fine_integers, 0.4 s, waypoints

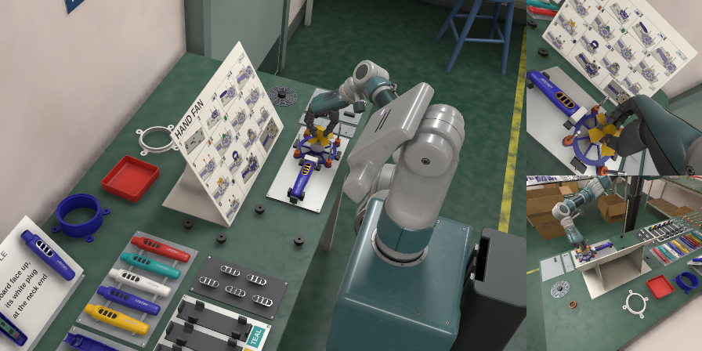R 321 -696 832, 1 3 -100, 98 17 2, 14, tips 15 31 124, 24 60 125, 6 59 125, -10 43 56, -22 42 51. Base. Camera 79 574 1963, 21 -66 -72, -94 -35 5
32101,-69593,83232,-20125,-23987,-491,1379,1493,3092,12396,2385,6041,12548,567,5901,12451,-1043,4316,5567,-2192,4205,5101,0,0,0

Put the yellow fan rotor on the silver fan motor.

32105,-69633,82270,-20128,-23979,-472,27,1676,4300,12055,2253,5394,12331,590,5378,12238,-1066,4288,5564,-2116,4117,5161,-11,-1,4
